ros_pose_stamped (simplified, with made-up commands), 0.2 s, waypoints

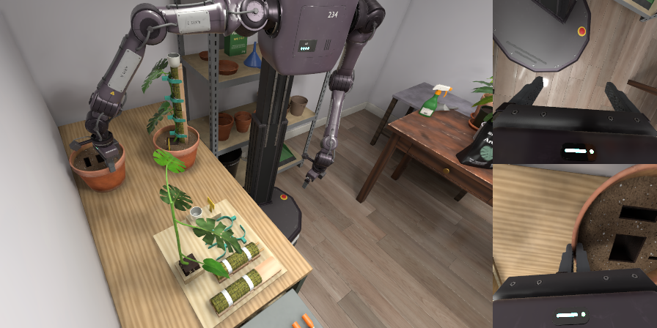R 80 -751 921, 1 -4 -100, -90 -44 1, 5. L 140 167 667, -26 9 -96, -44 88 20, 110. Base. Camera 929 -560 1665, -67 29 -68, 33 94 8
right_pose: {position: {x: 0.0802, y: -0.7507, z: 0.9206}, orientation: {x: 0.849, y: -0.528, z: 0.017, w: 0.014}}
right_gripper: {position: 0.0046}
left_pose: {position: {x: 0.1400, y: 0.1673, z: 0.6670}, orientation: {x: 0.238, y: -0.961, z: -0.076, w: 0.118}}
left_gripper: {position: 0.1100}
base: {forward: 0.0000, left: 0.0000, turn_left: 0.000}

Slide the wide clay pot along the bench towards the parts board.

right_pose: {position: {x: 0.1118, y: -0.7470, z: 0.9232}, orientation: {x: 0.847, y: -0.531, z: 0.018, w: 0.017}}
right_gripper: {position: 0.0000}
left_pose: {position: {x: 0.1402, y: 0.1677, z: 0.6667}, orientation: {x: 0.238, y: -0.961, z: -0.076, w: 0.118}}
base: {forward: -0.0002, left: -0.0001, turn_left: -0.001}
